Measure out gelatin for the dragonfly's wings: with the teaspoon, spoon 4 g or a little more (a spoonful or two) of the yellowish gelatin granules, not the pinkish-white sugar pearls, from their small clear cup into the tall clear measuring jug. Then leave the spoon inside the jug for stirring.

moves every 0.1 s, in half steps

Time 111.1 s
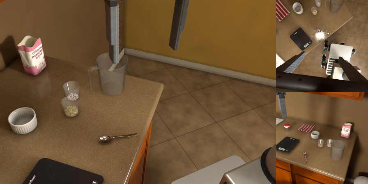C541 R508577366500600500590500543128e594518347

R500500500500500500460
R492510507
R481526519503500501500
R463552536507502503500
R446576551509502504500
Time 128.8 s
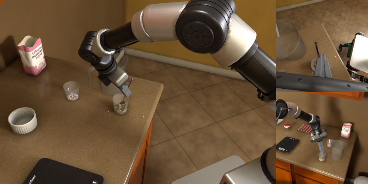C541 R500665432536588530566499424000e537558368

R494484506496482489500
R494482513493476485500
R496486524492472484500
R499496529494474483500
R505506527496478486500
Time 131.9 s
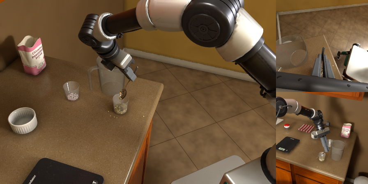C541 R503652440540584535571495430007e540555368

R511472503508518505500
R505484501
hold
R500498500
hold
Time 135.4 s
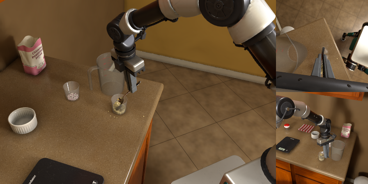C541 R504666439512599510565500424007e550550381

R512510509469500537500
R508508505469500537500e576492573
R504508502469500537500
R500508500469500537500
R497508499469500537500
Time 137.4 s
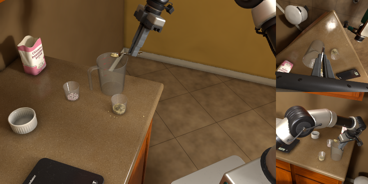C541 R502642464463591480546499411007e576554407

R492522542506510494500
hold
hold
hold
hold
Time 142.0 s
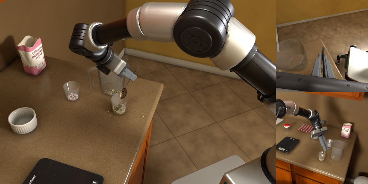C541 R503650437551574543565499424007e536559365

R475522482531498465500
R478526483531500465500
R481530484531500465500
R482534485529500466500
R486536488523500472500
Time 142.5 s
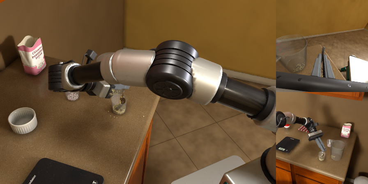C541 R499656434567548556565500424007e523582358

R497532495507500491500
R509528499490500511500
R515522502477500528500
R517520501471500534500
R514520503470500536500
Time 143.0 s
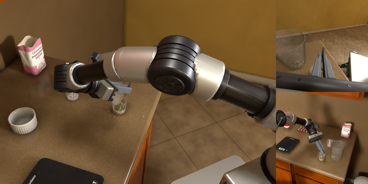C541 R501662434561560552565499424007e524579359

R511520503469500537500e549406538
R504520502469500537500
R497520502469500535500
R492516502474500530500
R490512503479500524500
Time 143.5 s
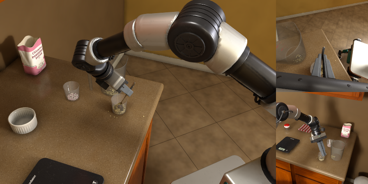C541 R501666435543582536565499424007e533563367

R493504504483500522500
R498498504484500519500
R506494510479500524500
R512496512475500529500
R515500517471500534500
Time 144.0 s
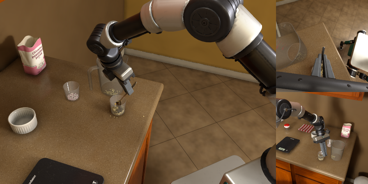C541 R501665436528593523565499424007e541556374

R515502517470500536500
R514506515470500536500
R512508512470500536500
R510508508469500535500
R507508508469500535500
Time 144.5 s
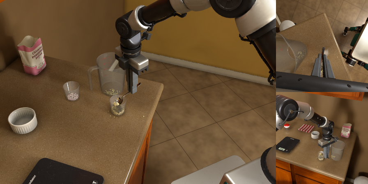C541 R504667439503600502566500424007e556549387

R503508505470500536500
R501508502470500536500
R500508500470502536500
R497508499468502536500
R497510499468500536500
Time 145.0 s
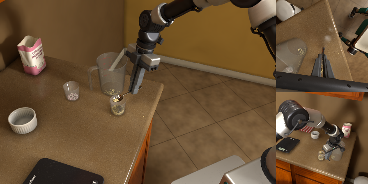C541 R504669439478596480565500424007e570550400

R497506499470500536500
R498494501474502534500
R498478504478504529500
R497446511487506517500
R495418519496510505500
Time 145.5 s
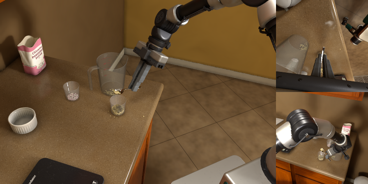C541 R504664440459585467563500423007e582555411

R493400535502512496500
R487400552505516490500
R480416572507518489500
R474432588507518489500
R469454600507520489500
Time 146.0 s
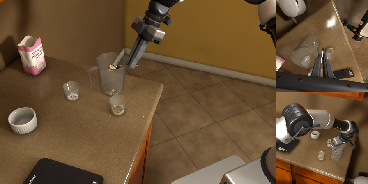C541 R500646454461589475554500416007e579551406

R468472606507520489500
R469490593507520489500
R476498573507516491500
R486502546
hold
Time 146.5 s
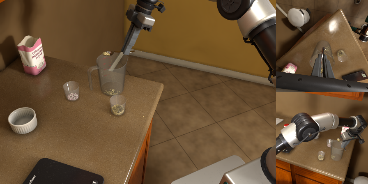C541 R495644470465592482544500410007e570563411

hold
hold
hold
hold
hold
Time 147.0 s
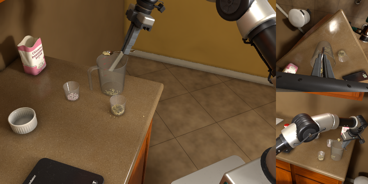C541 R495644470465592483544500410007e570564411

R499494505511494496500
R497488511523488488500
R494478513538478477500
R490472515547472465500
R488468514553470456500
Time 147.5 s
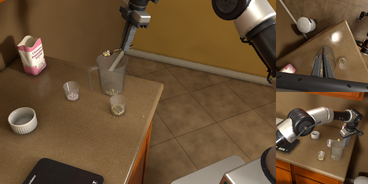C541 R494641472479598500556512418007e565560406

R487466513555470451500
R484466508555470448500
R480466505554470447500
R474470499553470445500e424516427
R469474495553470445500
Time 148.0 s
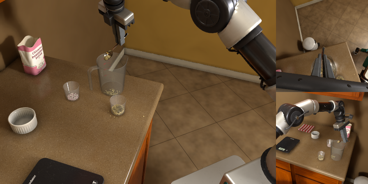C541 R490634473512592537577515438007e549560391

R467478492553468445500
R465482488553468448500
R463486485552464450500
R466490483549464454500
R475492485536474467500
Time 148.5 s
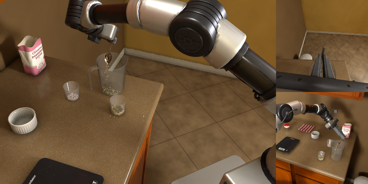C541 R483631471527564572593502463007e535564374

R488498491
R498514497502496496500
R504534495492498502500
R507556491483500506500
R509574488477500509500
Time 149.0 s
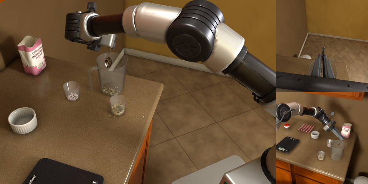C541 R482637469526563573594499467007e533565370

R512586488475500508500
R511590487473500509500
R509578488477500509500
R507560491483500506500
R503534493489500504500
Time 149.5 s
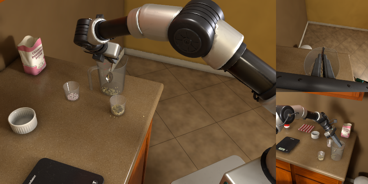C541 R484653467522576562594499467007e535566376

hold
hold
R500500500
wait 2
R500512500498500501500
R500524500495500503500
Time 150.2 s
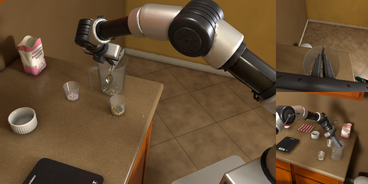C541 R484654467522577560594499467007e535566377

R500538500490500503500
R499546498487500505500
R499546498486500504500
R498542497489500504500
R499530498490500503500
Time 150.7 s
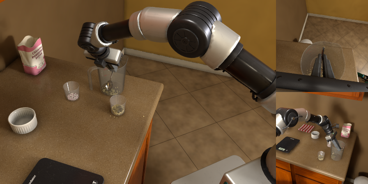C541 R484662466520582554594499467007e536570381

R499522498
R500514500
R500508500498500501500
R500502500
hold
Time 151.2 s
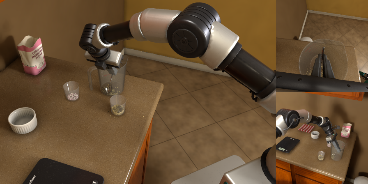C541 R484666466519584551594499467007e536571382

hold
hold
hold
R500500500500500500515
hold
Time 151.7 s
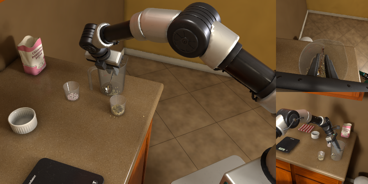C541 R484666466518584551594500467022e536571382

hold
hold
R500494496
R496480489
R492460479501500502500
R489438469
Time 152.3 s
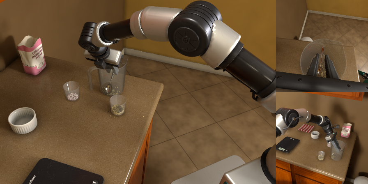C541 R484663465518584551594500467022e536569381

R488420465
R487410463
R488408468
R489404474e518464487
R492410479
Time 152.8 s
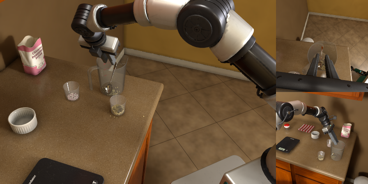C541 R481647458518584552594501467022e539559376

R496424486
R498446492
R500470496
hold
R500498500
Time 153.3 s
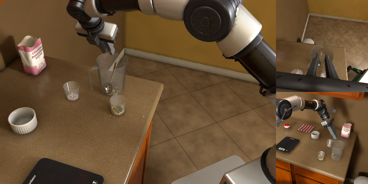C541 R481634456518584551594500467022e542556375

hold
hold
hold
hold
hold
R501500497498500501540
